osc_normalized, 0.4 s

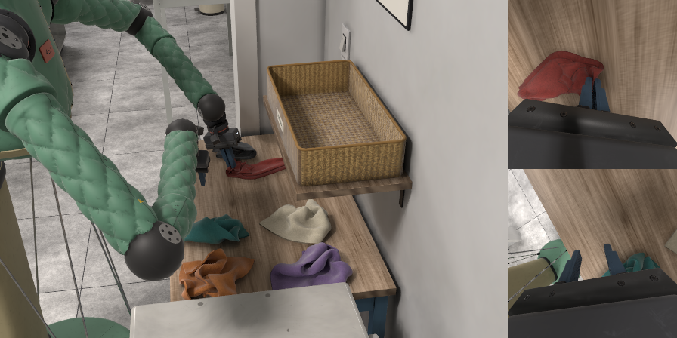R 481 10 901, 9 37 -93, 97 -25 -1, 43. L 607 239 810, 24 -12 -96, -87 41 -27, 4. Base. Camera 495 -1550 1871, 9 85 -52, 99 -12 -3

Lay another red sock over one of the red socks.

[-0.002, -0.001, 0.001, 0.000, 0.000, 0.000, 0.23, 0.079, -0.024, 0.130, 0.077, 0.174, 0.141, 1.00, 0.000, 0.000, 0.000]
